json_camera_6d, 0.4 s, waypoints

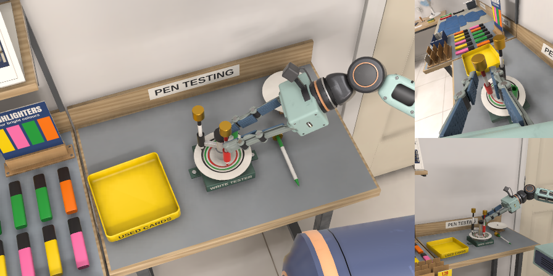R 51 -4 1213, -85 39 34, -15 -82 56, 28. Base. Camera 1159, -6 -56 -83
{"arm": {"position": [0.051, -0.004, 1.213], "rotation": [-0.499, -0.424, -0.756, -0.151, -0.816, 0.557], "gripper": 0.028}, "base": [0.000, 0.000, 0.000]}

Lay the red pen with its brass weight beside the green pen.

{"arm": {"position": [0.051, -0.004, 1.213], "rotation": [-0.499, -0.427, -0.754, -0.143, -0.818, 0.558], "gripper": 0.001}, "base": [0.000, 0.000, 0.000]}
